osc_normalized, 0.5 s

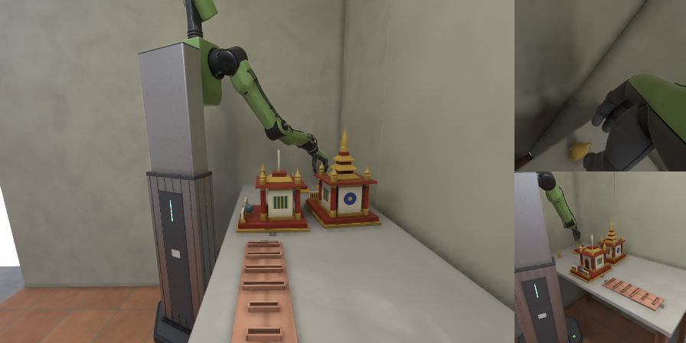R 579 -416 77, 0 -1 -100, 80 -60 0, 35, tips 15 22 124, 24 71 125, 6 72 126, -10 41 65. Base. Camera -790 -724 354, 87 46 -19, 46 -89 -3

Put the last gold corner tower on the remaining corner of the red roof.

[-0.003, -0.002, -0.194, 0.005, 0.001, 0.040, 0.26, 0.000, 0.000, 0.000, 0.000, 0.000, 0.000, 0.000, 0.000, 0.000, 0.000, 0.000, 0.000, 0.000, 0.000, 0.000]
